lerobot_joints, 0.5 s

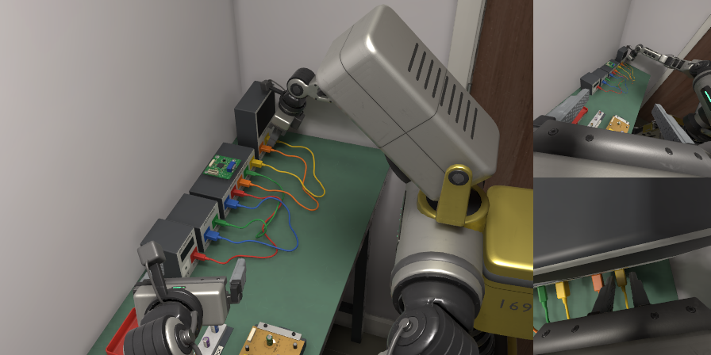R joints 23 65 -18 70 68 -64 -4, 480 -572 48, 40 -5 -92, -12 -99 0, 26. L joints 47 55 -6 114 -59 85 -21, 379 185 400, 15 -89 -43, -98 -20 8, 110. Torso joints 466. Base. Camera 102 704 1071, 23 -72 -66, -96 -26 -6
{"right_j1.pos": 22.7, "right_j2.pos": 65.4, "right_j3.pos": -18.4, "right_j4.pos": 70.1, "right_j5.pos": 68.2, "right_j6.pos": -64.4, "right_j7.pos": -4.4, "right_grip.pos": 23, "left_j1.pos": 47.4, "left_j2.pos": 55.5, "left_j3.pos": -6.0, "left_j4.pos": 113.5, "left_j5.pos": -58.6, "left_j6.pos": 85.0, "left_j7.pos": -21.3, "left_grip.pos": 100, "t1.pos": 465.9, "forward.pos": 0.0, "left.pos": 0.0, "turn_left.pos": 0.0}

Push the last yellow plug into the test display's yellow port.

{"right_j1.pos": 12.8, "right_j2.pos": 74.2, "right_j3.pos": -13.4, "right_j4.pos": 81.5, "right_j5.pos": 73.6, "right_j6.pos": -64.0, "right_j7.pos": 2.4, "right_grip.pos": 31, "left_j1.pos": 47.4, "left_j2.pos": 55.5, "left_j3.pos": -6.0, "left_j4.pos": 113.4, "left_j5.pos": -58.6, "left_j6.pos": 85.0, "left_j7.pos": -21.4, "left_grip.pos": 100, "t1.pos": 466.0, "forward.pos": 0.1, "left.pos": 0.0, "turn_left.pos": 0.0}
